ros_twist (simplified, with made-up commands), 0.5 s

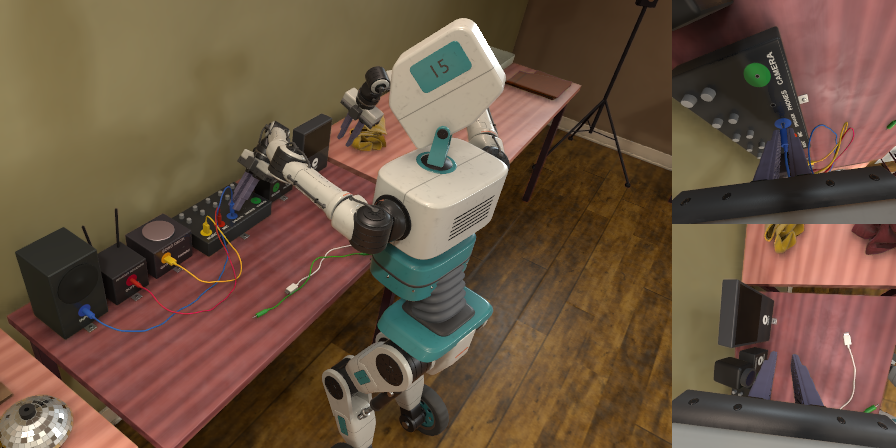R 516 -150 252, 35 0 -94, -92 -18 -35, 26. L 598 228 93, -1 61 -79, -100 -2 0, 13. Base. Camera -583 1074 1180, 52 -59 -61, -68 -72 11

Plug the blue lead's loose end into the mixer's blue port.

right_twist: {linear: {x: 0.000, y: 0.000, z: 0.000}, angular: {x: 0.00, y: 0.00, z: 0.00}}
right_gripper: {position: 0.026}
left_twist: {linear: {x: -0.002, y: -0.002, z: -0.025}, angular: {x: -0.03, y: 0.00, z: 0.00}}
left_gripper: {position: 0.000}
cmd_vel: {linear: {x: 0.000, y: 0.000}, angular: {z: 0.000}}
